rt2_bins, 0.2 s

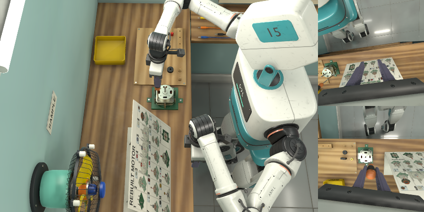R 417 -189 226, 0 0 -100, 31 95 0, 31. L 339 177 283, 0 0 -100, 16 99 0, 51. Base. Camera 526 628 1578, -6 -46 -89, -99 14 -1

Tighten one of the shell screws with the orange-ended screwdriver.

0 128 127 125 128 130 175 211 128 128 128 128 128 128 154 128 128 128
